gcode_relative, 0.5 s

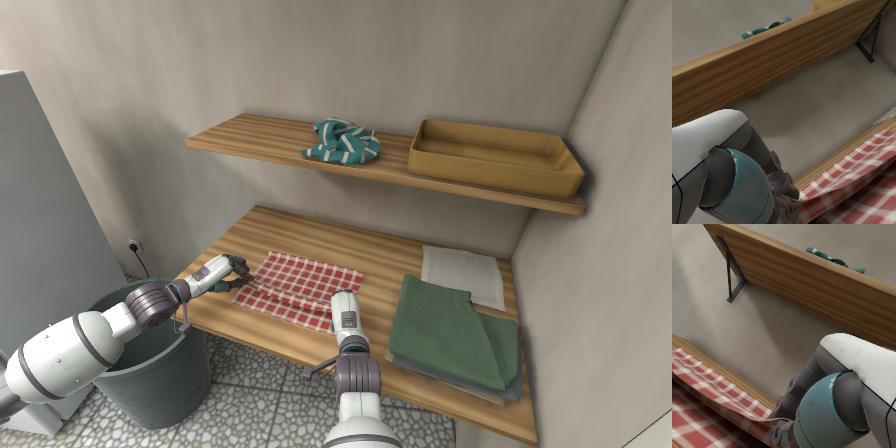R 793 -230 835, 67 26 -70, 66 24 72, 0, tips 22 47 154, 30 63 155, 6 60 155. L 795 63 842, 67 -27 -69, -64 25 -72, 0, tips 21 -47 154, 31 -63 155, 6 -61 154. Base. Camera 246 -393 1504, 78 26 -57, 33 -94 2

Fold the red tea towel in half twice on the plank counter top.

T1 G91 G1 X-1.8 Y0.0 Z-1.7
T2 G91 G1 X-1.4 Y0.1 Z-1.6 A0.2 B0.1 C0.0 S0.0
